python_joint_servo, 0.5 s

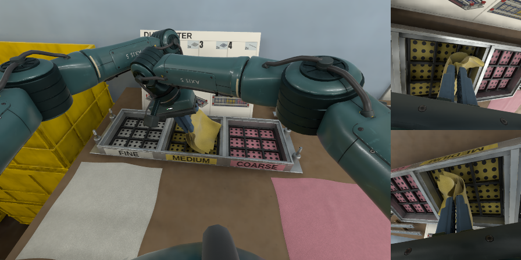R joints 94 -15 -101 52 -95 98 -110, 510 68 98, 15 -34 -93, 8 94 -33, 4. L joints 89 15 -91 50 -72 78 31, 606 63 99, -2 -35 -94, -3 -94 35, 6. Torso joints 271. Base. Head 6 43. Camera 112 8 464, 73 7 -68, 10 -100 0
right.servo_j([1.646, -0.270, -1.763, 0.916, -1.663, 1.712, -1.920])
right.gripper.move(0.004)
left.servo_j([1.556, 0.268, -1.588, 0.880, -1.257, 1.366, 0.541])
left.gripper.move(0.006)
torso.move(0.271)
base.move(0.000, 0.000, 0.000)
head.move(0.099, 0.751)

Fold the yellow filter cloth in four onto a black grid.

right.servo_j([1.624, -0.299, -1.769, 0.875, -1.669, 1.689, -1.935])
right.gripper.move(0.006)
left.servo_j([1.544, 0.284, -1.598, 0.890, -1.271, 1.351, 0.530])
left.gripper.move(0.007)
